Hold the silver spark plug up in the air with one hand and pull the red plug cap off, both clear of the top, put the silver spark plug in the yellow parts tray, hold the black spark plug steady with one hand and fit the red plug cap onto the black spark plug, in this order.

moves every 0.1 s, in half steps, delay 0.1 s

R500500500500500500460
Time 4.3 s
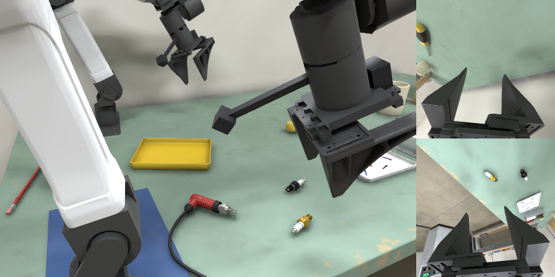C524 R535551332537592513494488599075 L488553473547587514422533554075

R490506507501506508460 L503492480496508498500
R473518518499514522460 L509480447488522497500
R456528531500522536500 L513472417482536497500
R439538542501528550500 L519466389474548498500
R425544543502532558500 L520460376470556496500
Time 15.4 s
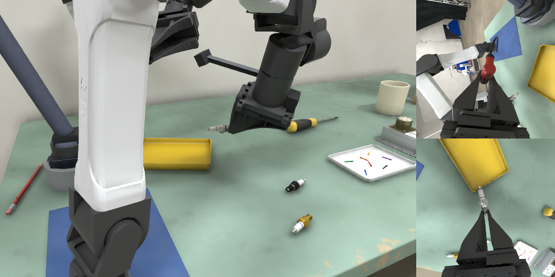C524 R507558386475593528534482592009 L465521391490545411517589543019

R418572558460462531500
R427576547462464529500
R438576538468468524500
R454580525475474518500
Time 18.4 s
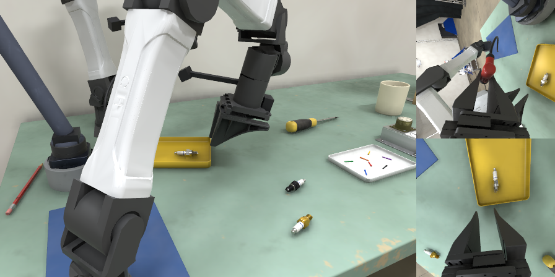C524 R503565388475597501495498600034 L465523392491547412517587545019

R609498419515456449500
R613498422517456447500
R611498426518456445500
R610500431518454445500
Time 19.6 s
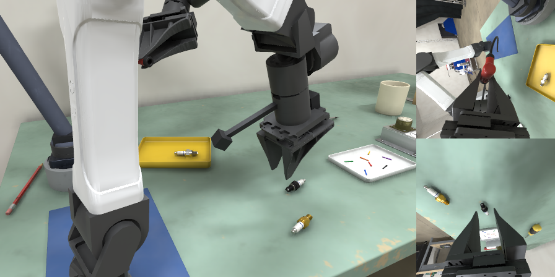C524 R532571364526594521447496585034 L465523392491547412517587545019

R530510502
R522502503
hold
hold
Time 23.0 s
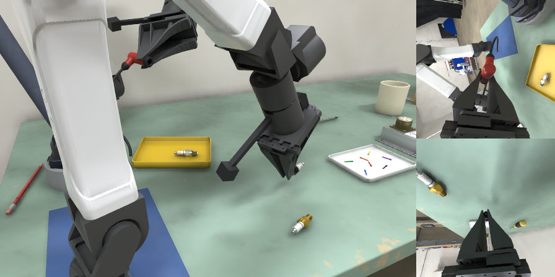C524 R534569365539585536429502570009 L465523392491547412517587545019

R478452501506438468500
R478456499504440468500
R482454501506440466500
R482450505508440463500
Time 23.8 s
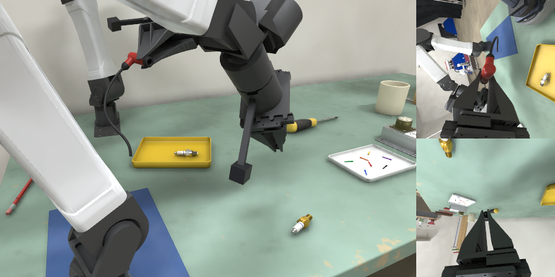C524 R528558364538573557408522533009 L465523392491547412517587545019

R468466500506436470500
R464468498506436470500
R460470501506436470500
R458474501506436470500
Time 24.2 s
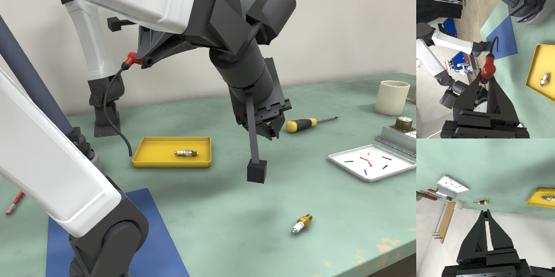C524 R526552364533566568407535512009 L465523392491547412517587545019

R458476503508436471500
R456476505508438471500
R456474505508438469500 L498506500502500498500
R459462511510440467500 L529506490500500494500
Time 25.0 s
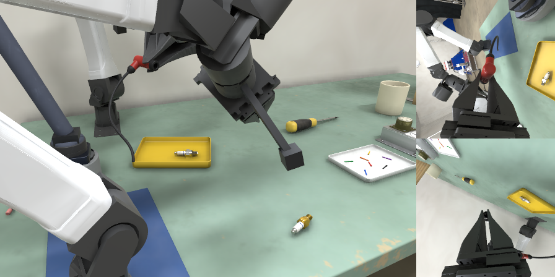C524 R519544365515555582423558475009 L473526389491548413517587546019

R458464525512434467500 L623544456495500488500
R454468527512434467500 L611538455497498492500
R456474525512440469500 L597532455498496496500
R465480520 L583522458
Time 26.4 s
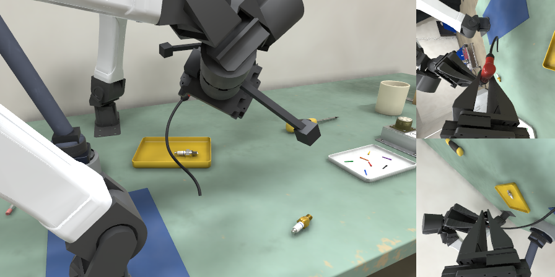C524 R512541368493550586448572454009 L494534379492547412518587545019

L505504490505498508500
L503506486509498513500
L505506482
L509508477509500509500
L507508482507500508500
hold
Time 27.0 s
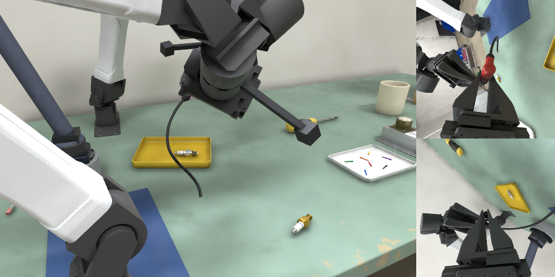C524 R512541368493550586448572454009 L495534378490548413515587547019

hold
hold
L501502492500504502500
L499502488496506502500
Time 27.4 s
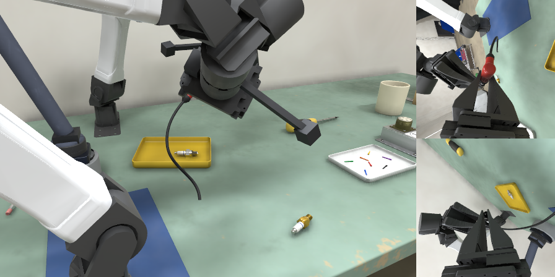C524 R512541368493550586448572454009 L495535377490549413515587547019

L505504486
L507506484498504504500
hold
L505498486
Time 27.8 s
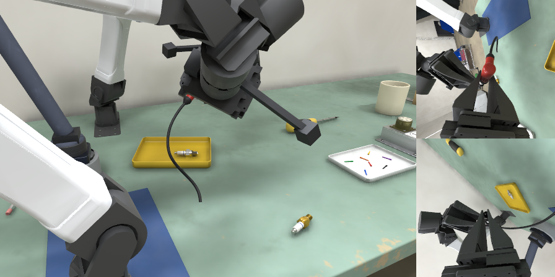C524 R512541368493550586448572454009 L496536376489549413514587547019

hold
hold
hold
hold
R487488509506494502500 L517502487498498496500
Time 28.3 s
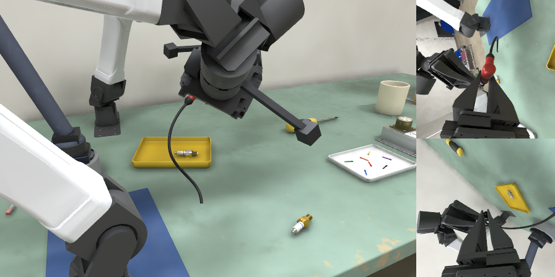C524 R512541368493550586448572454009 L496536376489549413514587547019

R475486512508490505500 L535504482499496490500
R457480519513482511500 L555508476501494478500
R442474526517476517500 L572508473502492468500
R428464531520470523500 L590510472505490458500
R410454538526464528500 L608510467504488446500
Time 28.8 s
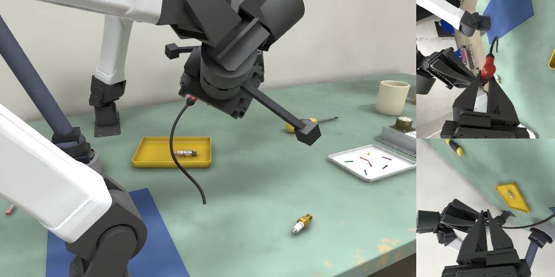C524 R511541368492550586448572453009 L498536375490549413515587547019

R393446543530458536500 L626506464506486435500
R379438546535452542500 L640500465503484426500
R365430551539448550500 L658494463503482418500
R351422556544442555500 L678488460502478408500
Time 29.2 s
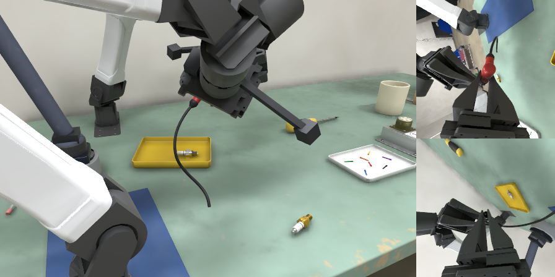C524 R510541368490551585448570452009 L500536374491552415518585550019

R336410559548438561500 L698480457501476400500
R322402562555434567500 L711474454497472394500
R316398562562432562500 L704476458488470403500
R316400560572430557500 L688482467478468417500
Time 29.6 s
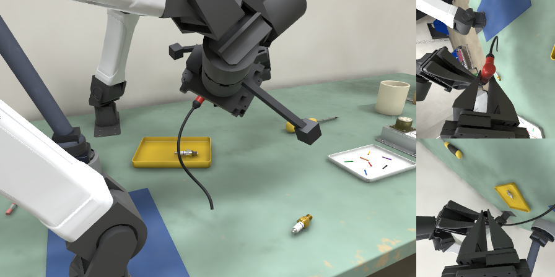C524 R510542368488553584446568450009 L502537373493555417521582553019

R315400558580430551500 L675486476469466430500
R321402550583432547500 L663488483464466440500
R325400552579432549500 L669484479469468430500
R336388559572432553500 L681470474482468415500
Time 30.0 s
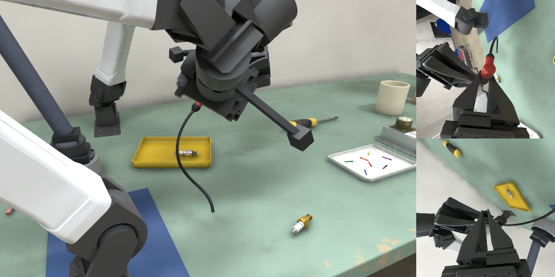C524 R507544368488551585446569451009 L501539372490549413514587548019

R346380562564434556500 L692460467497470398500
R350382564554434561500 L698456459508472385500
R352384564548434565500 L703452452518474375500
R356394562542438563500 L701452449522476372500
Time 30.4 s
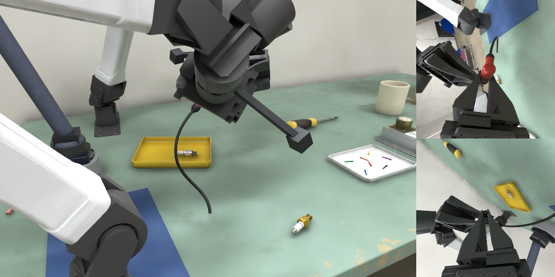C524 R509542368489552585446568451009 L502537373492551414517585549019

R371418553536446556500 L673468452521482388500
R389442543529456546500 L640484461514488413500
R410458536522466535500 L604496469508494435500
R436472526518478523500 L573500477503496458500
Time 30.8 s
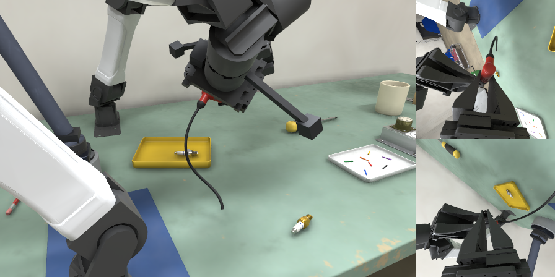C524 R511541369487555583445565448009 L502536373497563422527575560019

R463482516511488511500 L541498483502500474500
R488492507502496500500 L509496491503502492500
R518502493493506490500 L476496500505504508500
R541510479487514483500 L450496505507506520500
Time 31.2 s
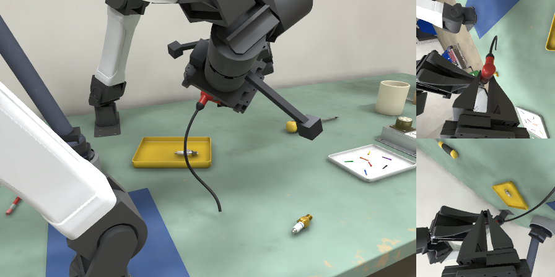C524 R511541369488555583445565448009 L501537373496565424528574561019

R545510477485516483500 L446496506508506524500
R541510479 L450498505505504522500
R521504491491506491500 L470498502505504512500
R502500504498500496500 L490498497502502502500
R498498506500498498500 L496498496500502498500
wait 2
L496498496500502498525
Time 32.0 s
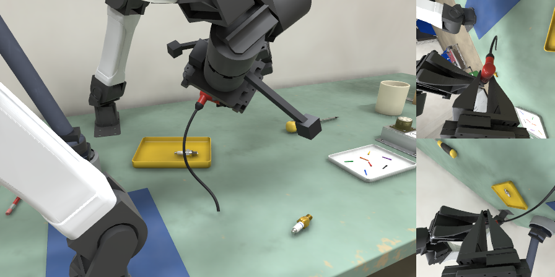C524 R511541369488556582445565448009 L501537373495565424527574562019

hold
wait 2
L494494498
L487476519498504500500
R506498502498500498500 L481454541496508502500
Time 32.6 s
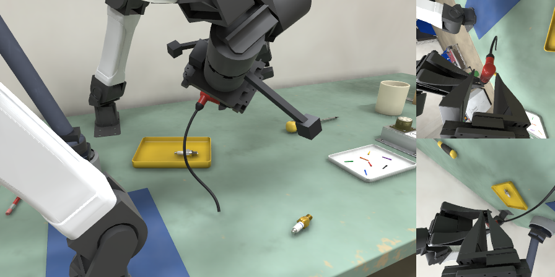C524 R511541369489556582445565448009 L501537373495565424527574562044

R510498497486502505500 L473442572
R516502493473504514500 L468432594496508502500
R521508485459506523500 L469424610494504496500
R522514476452510529500 L467422612
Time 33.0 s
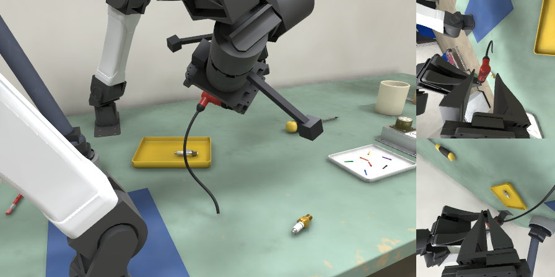C524 R513541369487560579442559445009 L499534382492566425525574562044

R520530465446512532500 L471430602491502493500
R513548455442514536500 L474444588494500496500
R507562449440514538500 L478462564
R507570449438514538500 L483474539
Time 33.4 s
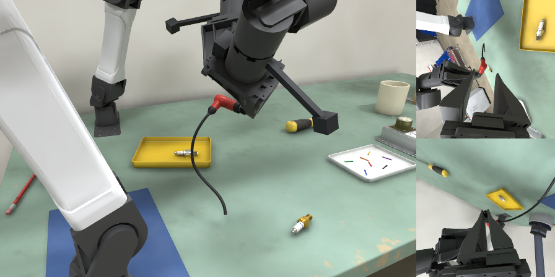C524 R517545366481573566433539437009 L498527395496565424526574562044

R515578451438514536500
R523590454440514532500
R527600460446510526500
R528610466455508519500
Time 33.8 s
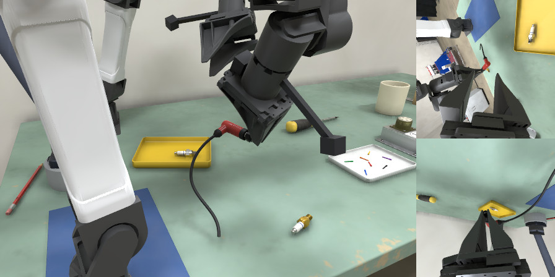C524 R519556361472583548425512435009 L497527398494565425525574562044

R520610475467504514500
R517606483478502507500
R509604487
R501600488492502505500
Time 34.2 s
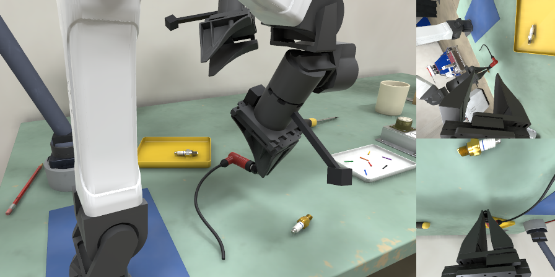C524 R521570358466586537424498435009 L497527398494565425525574562044

R495586486494502504500
R495570486494502504500
R497550490
hold
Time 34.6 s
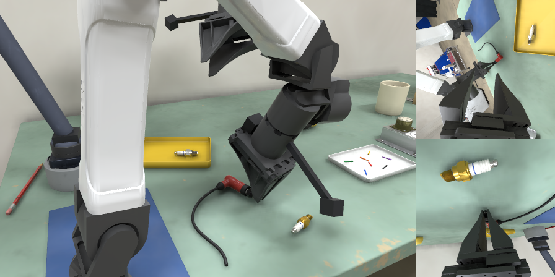C524 R519579357463586535424494436009 L497527398494565425525574562044

hold
R502512496498500498540
R504498500500498498540
R504494500502498498539
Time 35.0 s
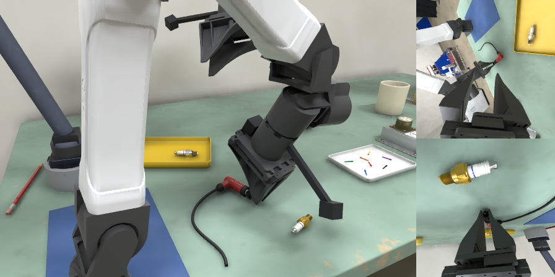C524 R519579357464586536424495435035 L497527398494565425525574562044

R502488498
R493468492
R497444492498498500500
R507426491501498492500
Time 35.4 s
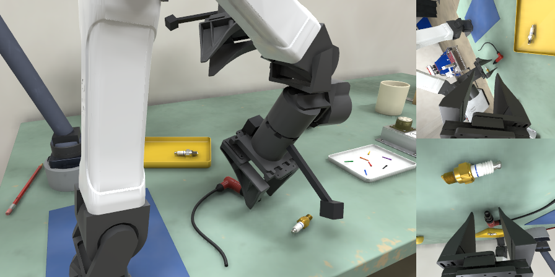C524 R519578357463586535424494435052 L497527398494565425525574562044

R521412489505498482500
R531414482512498467500
R536426474517498457500
R538436469521498449500
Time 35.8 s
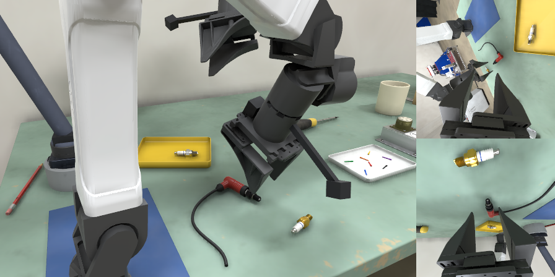C524 R522568356471587540424504435052 L497527398494565425525574562044

R536446470522496444500
R528460472519496451500
R527468478513498457500
R525476486510498467500
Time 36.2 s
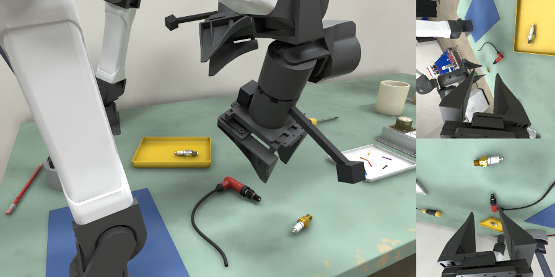C524 R524561352489587548427525437052 L497527398494565425525574562044

hold
hold
hold
hold
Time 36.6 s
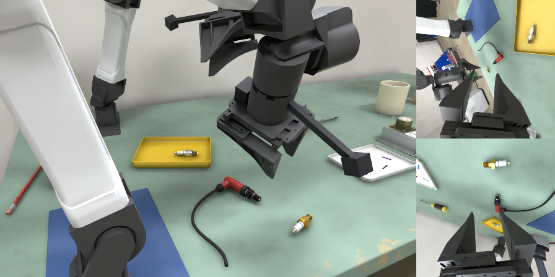C524 R526559352495586550429532437052 L497527398494565425525574562044

R506500494
hold
hold
hold
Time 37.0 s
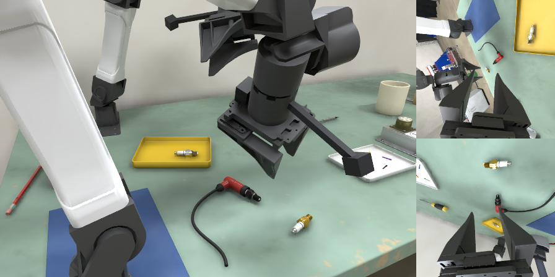C524 R527559352495586550429532437052 L497527398494565424525574562044

hold
hold
hold
hold
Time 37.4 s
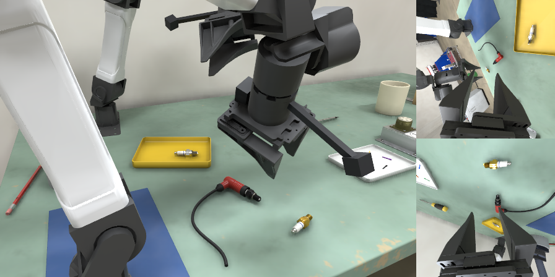C524 R527559352495586550429532437052 L497527398494565424525574562044

done
